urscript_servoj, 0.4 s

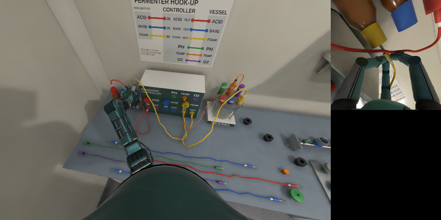R joints -31 30 89 -41 -84 7, 689 192 177, 100 0 -8, 7 50 86, 6, tips 0 -7 149, 17 10 152, -6 3 149. Torso joints 657. Base. Camera 105 -1 695, 61 -1 -79, -1 -100 0
servoj([-0.5360, 0.5183, 1.5487, -0.7076, -1.4671, 0.1204])
rq_move(245)
set_thumb([0.000, -0.007, 0.149])
set_index([0.017, 0.010, 0.152])
set_middle([-0.006, 0.003, 0.149])
set_torso([0.657])
set_base([0.000, 0.000, 0.0000])

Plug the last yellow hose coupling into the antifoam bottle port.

servoj([-0.5358, 0.5098, 1.5276, -0.7093, -1.4454, 0.1387])
rq_move(229)
set_thumb([0.000, 0.011, 0.137])
set_index([-0.014, -0.008, 0.129])
set_middle([0.018, -0.011, 0.129])
